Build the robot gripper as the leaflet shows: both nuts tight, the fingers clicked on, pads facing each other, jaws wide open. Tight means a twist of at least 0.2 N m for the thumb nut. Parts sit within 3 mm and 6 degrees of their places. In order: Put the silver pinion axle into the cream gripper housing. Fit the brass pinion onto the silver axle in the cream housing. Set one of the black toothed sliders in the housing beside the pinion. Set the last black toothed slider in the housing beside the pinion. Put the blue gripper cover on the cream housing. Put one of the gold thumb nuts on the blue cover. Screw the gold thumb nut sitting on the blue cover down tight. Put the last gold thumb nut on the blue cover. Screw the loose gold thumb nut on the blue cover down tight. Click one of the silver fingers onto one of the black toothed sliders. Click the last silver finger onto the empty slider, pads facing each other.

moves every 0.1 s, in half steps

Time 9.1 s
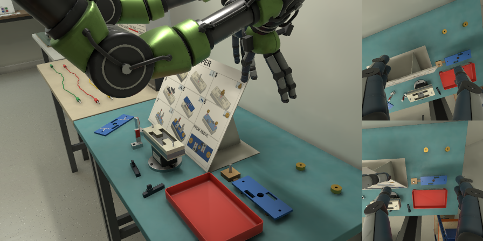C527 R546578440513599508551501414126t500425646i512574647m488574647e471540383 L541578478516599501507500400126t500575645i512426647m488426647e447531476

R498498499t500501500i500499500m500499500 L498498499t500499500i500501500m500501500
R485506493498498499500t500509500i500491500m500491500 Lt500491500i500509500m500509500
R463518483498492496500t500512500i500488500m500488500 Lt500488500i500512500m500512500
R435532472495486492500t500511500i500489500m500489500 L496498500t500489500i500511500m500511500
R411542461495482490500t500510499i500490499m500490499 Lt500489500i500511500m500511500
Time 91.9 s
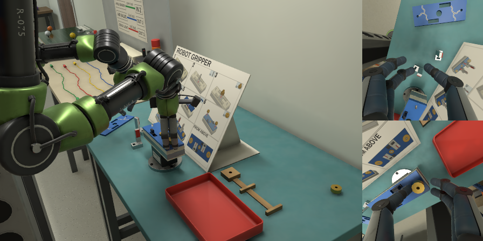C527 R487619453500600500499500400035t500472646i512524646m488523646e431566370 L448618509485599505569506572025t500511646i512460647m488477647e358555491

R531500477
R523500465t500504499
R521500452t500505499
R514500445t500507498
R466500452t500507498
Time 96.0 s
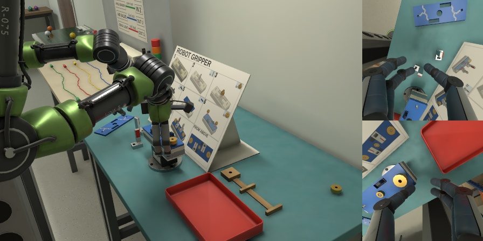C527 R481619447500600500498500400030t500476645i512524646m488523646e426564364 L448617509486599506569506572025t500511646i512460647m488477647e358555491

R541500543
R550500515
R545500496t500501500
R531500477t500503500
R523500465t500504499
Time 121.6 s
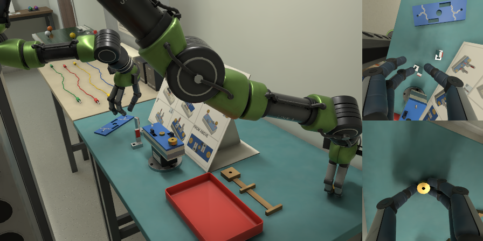C527 R590644425500600501438500421018t500482645i512518646m488517646e502551398 L449618509485599506569506572025t500511646i512460647m488477647e358555491

Rt500515494i500488496m500488496
R498494499i500488496
R497484501m500489496
R496470502
R489452510
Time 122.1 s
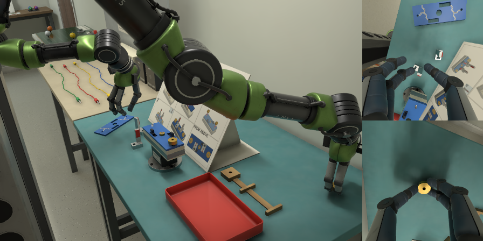C527 R590642425500600501438500421015t500484644i512517646m488516646e500552398 L449618509485599506569506572025t500511646i512460647m488477647e358555491

R481434519
R465424532
R454416546
R443414559
R440412564
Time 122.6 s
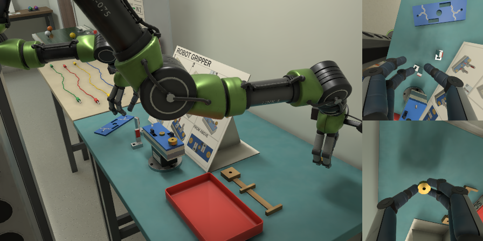C527 R582625433500600501438501421015t500484644i512517646m488516646e487560399 L448618509485599506569506572025t500511646i512460647m488477647e358555491

R436418566
R437426564500500500500
R447444554
R461460542
R477478525
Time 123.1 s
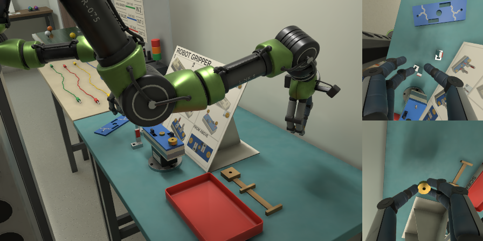C527 R570610447501600501438501421015t500484644i512517646m488516646e478563401 L448618509485599505569506572025t500511646i512460647m488477647e358555491

R487488513
hold
hold
hold
hold
hold
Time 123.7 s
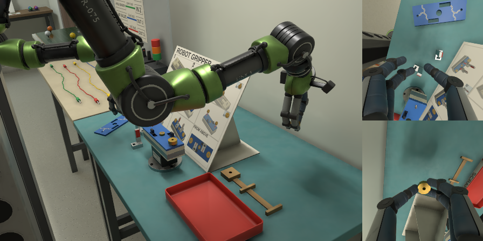C527 R568609448500600501438501421015t500484644i512517646m488516646e478563401 L448618509485599505569506572025t500511646i512460647m488477647e358555491

B497500500
B487500500
B473500500
B459500500
B449500500
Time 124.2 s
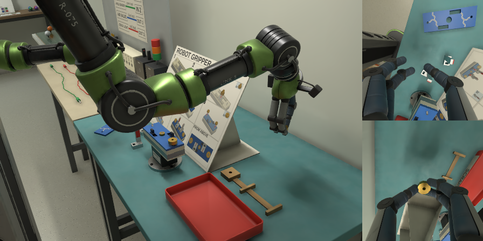C527 R556609444500600501438500421015t500484644i512517646m488516646e467563397 L437618505485599505569507572025t500511646i512460647m488477647e348554488

B443500500
B440500500
Rt500512496i500488496m500489496 B442500500
B448500500
B457500500
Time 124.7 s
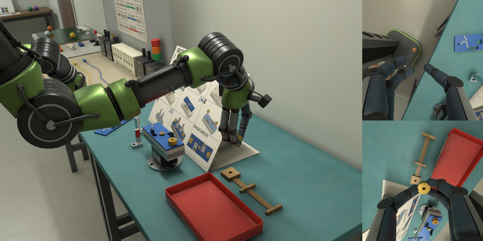C527 R526608433501600501438501421015t500484644i512516646m488515646e439563387 L407617493486599506569506572025t500511646i512460647m488477647e319555477

B469500500
B482500500
hold
hold
hold
